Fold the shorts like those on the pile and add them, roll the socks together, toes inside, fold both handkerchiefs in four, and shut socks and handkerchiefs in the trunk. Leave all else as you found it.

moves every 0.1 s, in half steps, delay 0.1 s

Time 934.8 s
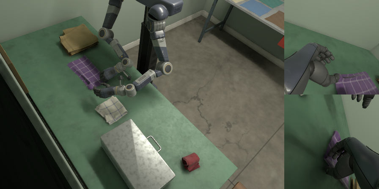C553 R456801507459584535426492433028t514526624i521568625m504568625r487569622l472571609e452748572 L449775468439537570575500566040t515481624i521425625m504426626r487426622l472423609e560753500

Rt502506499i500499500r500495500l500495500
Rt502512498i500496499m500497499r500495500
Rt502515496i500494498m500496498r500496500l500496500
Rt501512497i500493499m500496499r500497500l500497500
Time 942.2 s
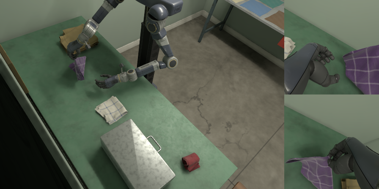C553 R406752508496600505405497470000t516547621i522560625m504553623r487552622l473554610e424739582 L447780490419534547550500586042t515482624i521424625m503424625r487424622l472422609e573755520

hold
hold
hold
hold
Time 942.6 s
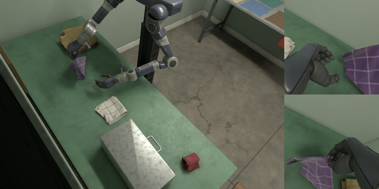C553 R406752509495600505405497470000t516547621i522560625m504553623r487552622l473554610e425739582 L447780490419534548551500586042t515482624i521424625m503424625r487424622l472422609e573755519

hold
hold
hold
hold
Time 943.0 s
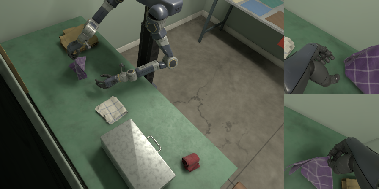C553 R406752509495600505405497470000t516547621i522560625m504553623r487552622l473554610e425739582 L447780490419534548551500586042t515482624i521424625m503424625r487424622l472422609e573755519

hold
hold
hold
hold
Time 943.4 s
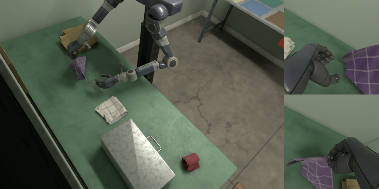C553 R406752509495600505405497470000t516547621i522560625m504553623r487552622l473554610e425739582 L447780490419534548551500586042t515482624i521424625m503424625r487424622l472422609e573755519

hold
hold
hold
hold
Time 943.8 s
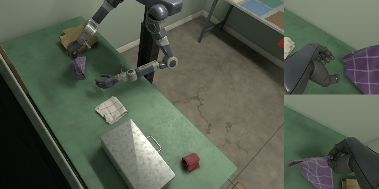C553 R406752509495600505405497470000t516547621i522560625m504553623r487552622l473554610e425739582 L447780490419534548551500586042t515482624i521424625m503424625r487424622l472422609e573755519

hold
hold
hold
hold
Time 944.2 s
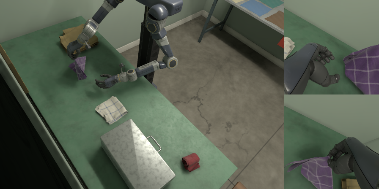C553 R406752509495600505405497470000t516547621i522560625m504553623r487552622l473554610e425739582 L447780490419534548551500586042t515482624i521424625m503424625r487424622l472422609e573755519

L493500505498496499500t500501500e506488468
L484498510497492497500e499494473
L480498512498490496500i500499500m501499500r501499500l500499500e481514516
L477498509498488496500e471528544
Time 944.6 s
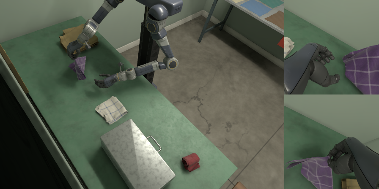C553 R406752508495600505405497470000t516547621i522560625m504553623r487552622l473554610e425739582 L445780491418536544548500588043t515482624i521424625m504424625r487424622l472421609e573754516

L477498509497488495500t500501500e469524537
L477498509497488495500e471520525
L475498508497486495500i500499500r500499500e472516518
L472498508498486496500e467516517
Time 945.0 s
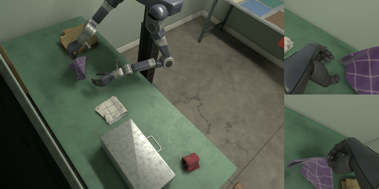C553 R406752509495600505405497470000t516547621i522560625m504553623r487552622l473554610e425739582 L439780492416540536539500592044t514483624i521424625m504423625r488423622l472421609e568759523

L474498507498486496500e465516520
L474500507498488493500e462516523
L474498507497488495500e461516525
L472498505498488496500e461514525
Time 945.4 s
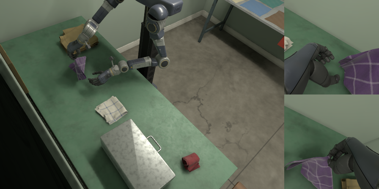C553 R406752509495600505405497470000t516547621i522560625m504553623r487552622l473554610e425739582 L433780493414544528530500595045t514483624i521423625m504423625r488422622l472421609e561763528

L472500505498488496500e459512523
L472502505498490496500e459510523
L473502504498492496500e461508522
L473502504e462508523
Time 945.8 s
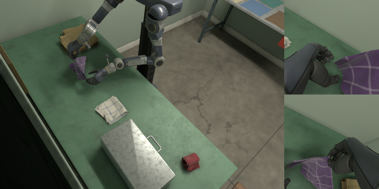C553 R406752509495600505405497470000t516547621i522560625m504553623r487552622l473554610e425739582 L426781493414546520523500597045t514483624i521423625m504423625r488422622l472421609e552765533

L473504504e461506527
L473504504
L475504502
L475504502e448500553
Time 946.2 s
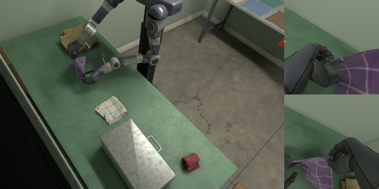C553 R406752509495600505405497470000t516547621i522560625m504553623r487552622l473554610e425739582 L420782494414547519522500598045t514483624i521423625m504423625r488422622l472421609e544766538

L476504501e449496548
L486504504e468496528
L497500500
hold
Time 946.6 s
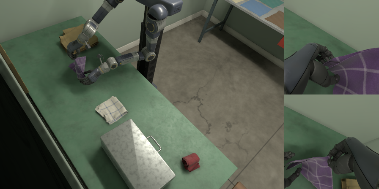C553 R406752509495600505405497470000t516547621i522560625m504553623r487552622l473554610e425739582 L416783494414547519522500598045t514483624i521423625m504423625r488422622l472421609e535766547

hold
hold
hold
hold
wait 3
